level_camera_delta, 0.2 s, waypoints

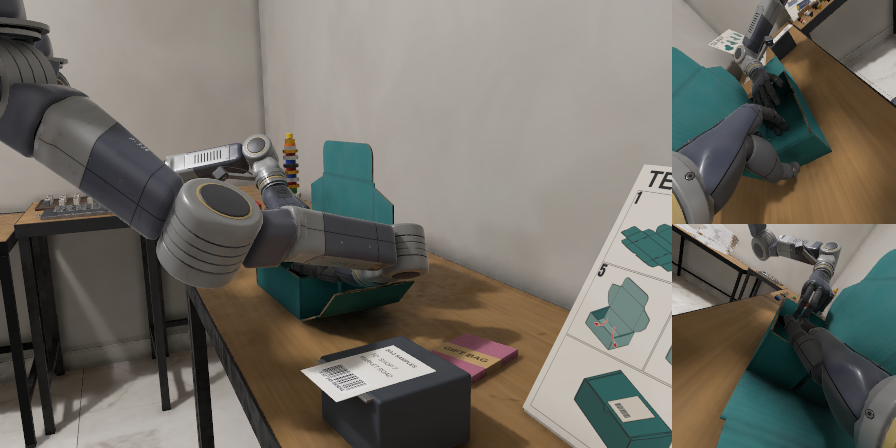R -34 331 934, -33 89 31, -37 -43 83, 29, tips 54 104 74, 26 143 97, 5 154 102, -18 145 97, -40 122 86. L -110 275 1099, 7 99 -14, -46 16 88, 53, tips 15 -13 125, 24 -81 125, 6 -81 125, -10 -40 66, -21 -39 59. Base. Camera 1095, -1 20 98, 100 3 0

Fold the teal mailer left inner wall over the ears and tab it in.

R497512499501500502501t504499500i500500500r500499501l500500500 L495511513499500500500t500500500i500500500m499500500r500500500l501500500
